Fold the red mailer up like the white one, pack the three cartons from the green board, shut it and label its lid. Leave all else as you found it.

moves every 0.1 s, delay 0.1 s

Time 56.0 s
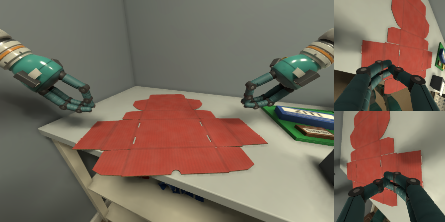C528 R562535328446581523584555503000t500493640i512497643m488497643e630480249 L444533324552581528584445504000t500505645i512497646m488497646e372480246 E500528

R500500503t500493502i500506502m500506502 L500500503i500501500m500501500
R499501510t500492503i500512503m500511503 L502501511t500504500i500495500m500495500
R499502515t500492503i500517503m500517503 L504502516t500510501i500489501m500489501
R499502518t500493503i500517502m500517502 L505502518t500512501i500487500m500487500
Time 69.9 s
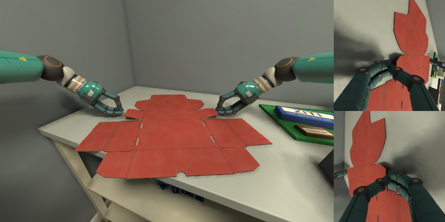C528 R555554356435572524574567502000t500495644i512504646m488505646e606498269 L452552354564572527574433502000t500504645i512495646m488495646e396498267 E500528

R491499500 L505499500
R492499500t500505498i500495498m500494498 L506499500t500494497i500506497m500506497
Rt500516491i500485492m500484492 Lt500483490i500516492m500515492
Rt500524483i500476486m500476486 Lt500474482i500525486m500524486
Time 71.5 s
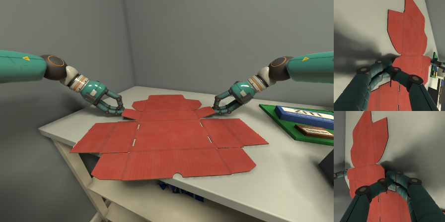C528 R552554356435572524574567502000t500501642i512502645m488502645e605498270 L454551354564572527574433502000t500499642i512497646m488496646e396498267 E500528

R496492500500498505500t500513493i500487493m500486493 L505494500500497495500t500495498i500507497m500508497
R495491500500498506500t500516490i500484491m500484491 L505494499500498494500t500493497i500508496m500508496
R495491500499498505500t500517489i500483490m500483490 L506493499501499495500m500509496
R494491500499499504500t500517488i500482490m500482490 L507492499501499496500t500492496i500509495
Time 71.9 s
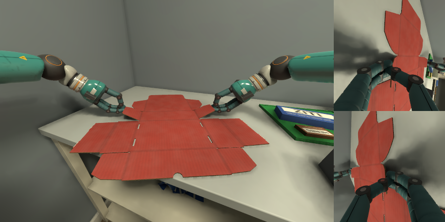C528 R550550356429567522569572504000t500502642i512501645m488502645e604498270 L456549354568567529569428504000t500499642i512498646m488497646e395499266 E500528

R492490500t500519487i500482489m500481489 L508490499t500491496i500510495m500510495
R489489499500500499500i500482490 L511489498500500501500t500491495
R486486500501500496500t500513492i500487493m500486493 L515487497499500504500t500490495i500511495m500511495
R484486500501500492500t500508495i500491495m500490495 L516487497499500507500t500489494i500511494m500512494
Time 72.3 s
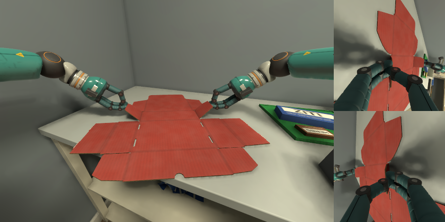C528 R546546356428566521568573504000t500502641i512501645m488501645e605496271 L460544353568566530569428504000t500498642i512499645m488497646e394497266 E500528

R483488499501500490500t500511494i500489494m500488494 L517488498499501510500t500491495i500510495m500510495
R481490499501500490500t500514491i500486492m500485492 L519490499500501511500m500510495
R480493499500500491500t500518489i500483491m500482490 L521493499500500510500t500488492i500513493m500513493
R478497499500500493500t500519487i500482490m500481489 L522497499499500507500t500487492i500514493m500514493
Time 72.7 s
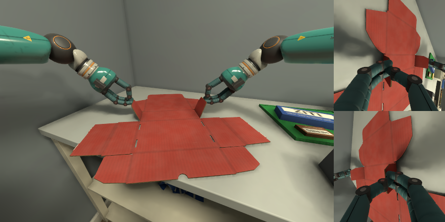C528 R538541355438575523578562505000t500501642i512501645m488502645e604490274 L468540352558576529578438504000t500498642i512499646m488498646e397490271 E500528

R476500498500500496500t500515490i500485492m500484491 L523500499499500504500i500513493m500513493
R476505498500500498500t500510494i500489494m500488494 L523505500500500502500t500492495i500509495m500510495
R477508499t500504497i500495497m500494497 L523508501t500496498i500506497m500506497
R479512499t500498501i500499500m500499500 L521512501t500501501i500502499m500502499
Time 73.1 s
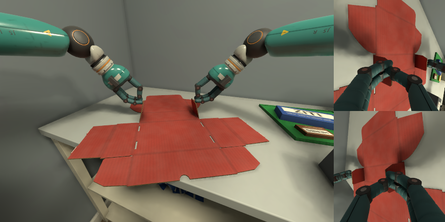C528 R529542355443579522582558505000t500501642i512501645m488501645e599489277 L478541352554579529582443505000t500498642i512499645m488498645e403489275 E500528

R481516499t500494502i500503501m500502501 L519516501t500506502i500497501m500498501
R484519499t500495502i500502501 L516519501t500506502m500498501
R489520500t500496501 L512520500
R493520500m500501500 L508519500
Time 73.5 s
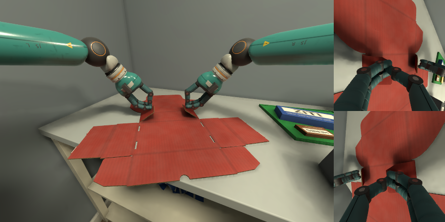C528 R521548354443579522582558505000t500499642i512503646m488503646e595492278 L485546353554579529582443505000t500500643i512497646m488497646e408492277 E500528

R496516499i500502500 L503516500t500504501
R498509500t500496501m500502500 L501509500
R500501500 L499501500
R502494500i500502501 L498494500t500504501
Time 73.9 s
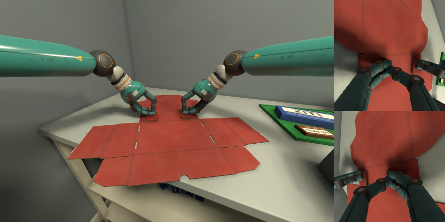C528 R519554354443579523582558505000t500498642i512503645m488502645e592495278 L487553353554579529582442505000t500501642i512498646m488497646e410495277 E500528

R506486500 L494486500
R512475501m500502501 L488475501i500497501
R519470500t500496501i500503501m500503501 L482470498t500504502m500497501
R523469497500500499500 L478469494
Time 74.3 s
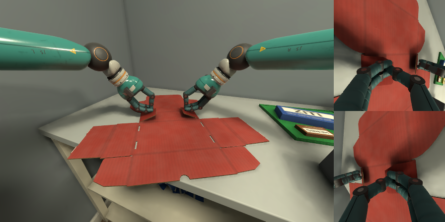C528 R523547354443579523582558505000t500498641i512503646m488503646e597490277 L483545352554579529582443505000t500501641i512498646m488497646e405491276 E500528

R526470491 L475471488499500501500e474479490
R529474481500500498500t500496502 L472474479499500502500t500505501
R533480472e537481478 L470479470500500502500i500496501
R536488469500500498500 L468489466500500502500
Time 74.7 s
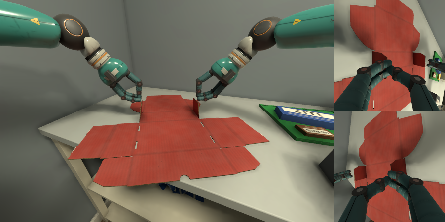C528 R533536350445580523583556505000t500495642i512505646m488505646e606485273 L473534347552580529583444505000t500501641i512498646m488497646e396484272 E500528

R538495470t500507497i500494497m500493497 L465495466
R539502471t500517491i500486493m500485493 L464501467t500505502
R540504472t500517491i500485493m500485493 L463503468i500495502
R541504472t500512494i500490495m500490495 L463505468
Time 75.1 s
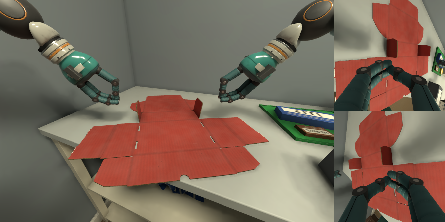C528 R552533336446581524584554505000t500498641i512503645m488502645e625479257 L457532330551581530584446505000t500504642i512496646m488495647e377478254 E500528

R535504475t500504498i500496498m500496498 L467504472t500499500i500501500m500501499
R519503486t500498501i500501500m500501500 L482502484t500486493i500512494m500511494
R506501496t500496502i500502501m500502501 Lt500478488i500518490m500517490
L500501501t500481489
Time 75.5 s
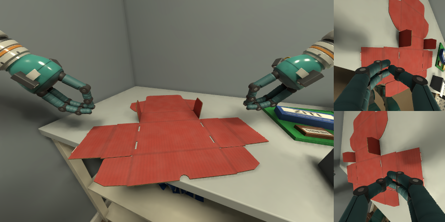C528 R564535328446581524584555505000t500497642i512504646m488504646e631477249 L446533321551581530584446505000t500503641i512497646m488497645e371475246 E500528

Rt500498501 Lt500489494i500510495m500510495
Lt500497499i500504499m500504499
R500500500 L500500500t500503502i500499501m500499501
R512508506500499500500 L490507499500499500500t500505502i500497501m500498501
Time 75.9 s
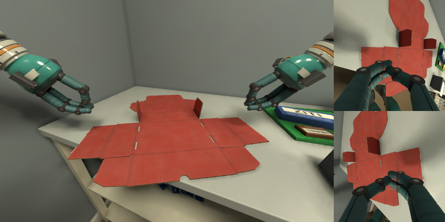C528 R564534327446581523584555505000t500496643i512505646m488505646e631477248 L446533321551581529584446505000t500501641i512497646m488497645e371475245 E500528

R528518513499497500500i500499500 L476516497500498500500m500498501
R537525516499496499500m500499500 L468524495500497500500
R536527516500497499500t500500501 L466528495500496500500
R526531512500498500500 L475532496t500502501
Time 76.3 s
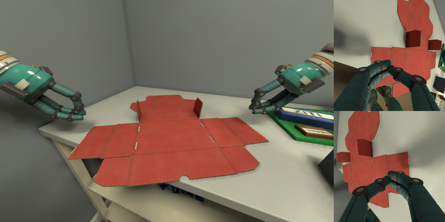C528 R576542333445581520583555508000t500495643i512504647m488504647e629483251 L436541320550581531584446508000t500504642i512495646m488495646e368476239 E500528

R514536506 L486536498
R505530502 L496531499i500501500m500501500
R501520500i500499499m500499499 L500520500t500501501
R497509500i500498499m500498499 L502509500
